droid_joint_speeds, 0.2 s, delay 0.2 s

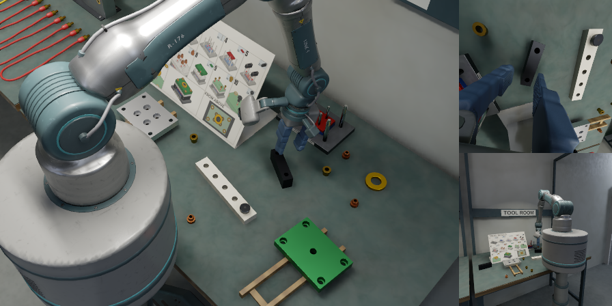R joints 11 63 98 6 28 -80, 519 -85 100, -16 8 -98, -87 45 18, 40. Torso joints 438. Base. Camera -175 -593 1156, 43 44 -79, 71 -70 0

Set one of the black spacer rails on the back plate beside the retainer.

[0.00, 0.09, -0.05, 0.01, -0.05, -0.01, 0.56, 0.000, 0.000, 0.000, 0.00]
